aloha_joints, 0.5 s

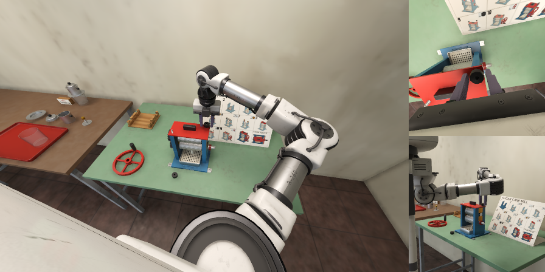R joints 32 96 -80 103 -83 98 -119, 704 168 236, 1 0 -100, 20 -98 0, 38. Torso joints 679. Base. Camera 245 25 670, 64 22 -73, 32 -95 0
[0.559, 1.667, -1.391, 1.804, -1.440, 1.717, -2.075, 0.35, 0.679, 0.000, 0.000, 0.000]

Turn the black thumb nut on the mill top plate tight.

[0.559, 1.666, -1.391, 1.805, -1.443, 1.718, -2.119, 0.00, 0.680, 0.000, 0.000, 0.000]
